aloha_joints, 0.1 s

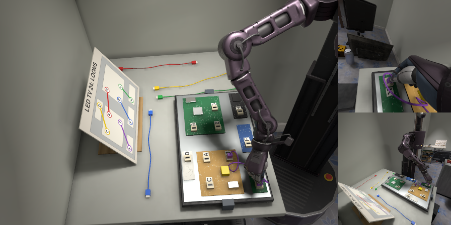R joints 78 38 -127 99 13 -37 123, 497 -107 93, -1 28 -96, 100 -5 -3, 0, tips 12 39 105, 14 51 106, 6 38 53, -9 36 47, -18 35 42. Torso joints 825. Base. Camera 1019 -71 1040, -50 -38 -78, -55 83 -6
[1.353, 0.665, -2.219, 1.720, 0.225, -0.654, 2.148, 0.00, 0.012, 0.039, 0.105, 0.014, 0.051, 0.106, 0.006, 0.038, 0.053, -0.009, 0.036, 0.047, -0.018, 0.035, 0.042, 0.825, 0.000, 0.000, 0.000]

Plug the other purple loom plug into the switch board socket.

[1.361, 0.665, -2.222, 1.726, 0.240, -0.662, 2.141, 0.00, 0.015, 0.061, 0.095, 0.017, 0.030, 0.097, 0.006, 0.038, 0.053, -0.009, 0.036, 0.048, -0.018, 0.035, 0.042, 0.825, 0.000, 0.000, 0.000]
